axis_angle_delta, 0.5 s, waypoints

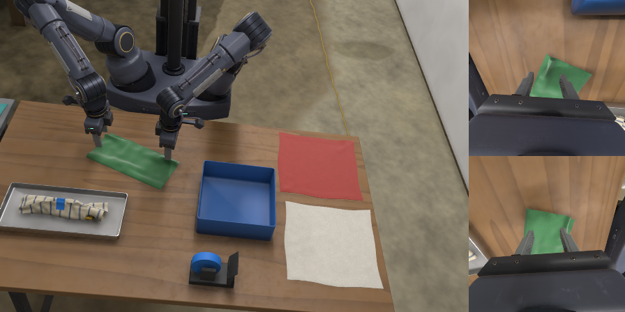R 409 -184 73, -11 4 -99, -99 8 11, 53. L 433 40 72, -11 0 -99, 99 -9 -11, 53. Base. Camera 1541 139 1248, -68 7 -73, -3 99 12

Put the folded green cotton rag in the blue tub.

right position: 3.7 1.1 0.0; rotation: 0.06 -0.21 0.98 16.1; gripper: 5.9
left position: -2.5 -1.6 0.2; rotation: 0.00 -0.24 0.97 16.4; gripper: 5.9
base: 0.0 0.0 0.0
